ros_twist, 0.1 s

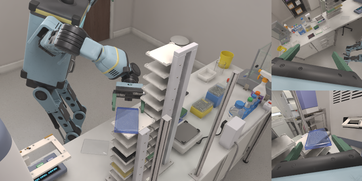R 422 -609 367, 1 -99 -14, -100 -1 1, 100. L 319 327 502, 47 -61 -63, -87 -22 -44, 110. Camera 415 -1356 1022, 3 80 -60, 100 3 8

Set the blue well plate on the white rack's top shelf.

right_twist: {linear: {x: -0.001, y: -0.004, z: -0.001}, angular: {x: 0.00, y: 0.00, z: 0.00}}
right_gripper: {position: 0.070}
left_twist: {linear: {x: 0.000, y: 0.000, z: 0.000}, angular: {x: 0.00, y: 0.00, z: 0.00}}
left_gripper: {position: 0.110}
